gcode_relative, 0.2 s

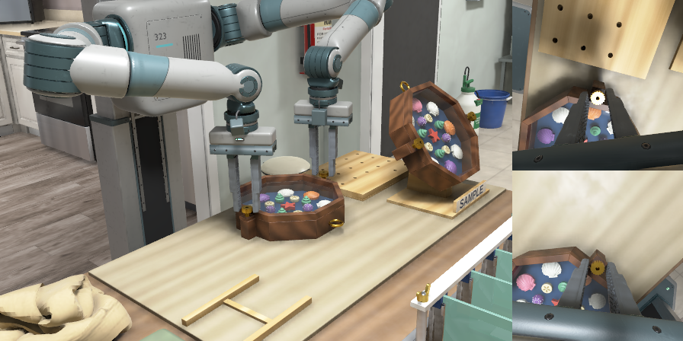R 554 -191 84, 0 0 -100, -85 -52 0, 30. L 552 73 84, 0 0 -100, 92 40 0, 29. Base. Camera 1359 -962 566, -66 66 -34, 72 69 -5

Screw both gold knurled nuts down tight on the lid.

T1 G91 G1 X0.1 Y0.0 Z0.0 A0.0 B0.3 C22.8 S29.7
T2 G91 G1 X0.2 Y-0.7 Z0.2 A0.3 B0.2 C18.6 S29.4
